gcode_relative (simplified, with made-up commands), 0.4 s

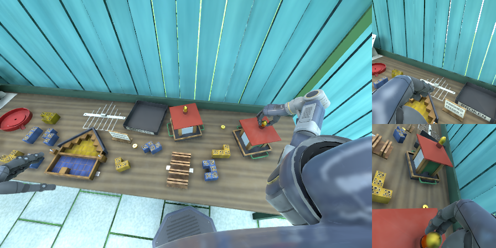R 412 -553 1021, -1 0 -100, 71 70 -1, 17, tips 14 30 124, 24 62 126, 6 61 125, -10 40 61, -21 40 55. L 368 342 1207, 35 -59 -73, -92 -37 -14, 96, tips 15 12 123, 21 -106 124, 4 -106 125, -13 -107 122, -28 -104 102. Base. Head -18 54. Camera 103 -23 1652, 55 -18 -81, -30 -95 0

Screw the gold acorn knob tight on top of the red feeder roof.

T1 G91 G1 X0.7 Y0.5 Z0.3 A0.0 B-0.2 C-46.0 S1.4
T1 M100 (ring) 0.1 1.1 -2.5
T1 M100 (little) -0.9 0.6 -2.5
T2 G91 G1 X-0.3 Y0.3 Z0.0
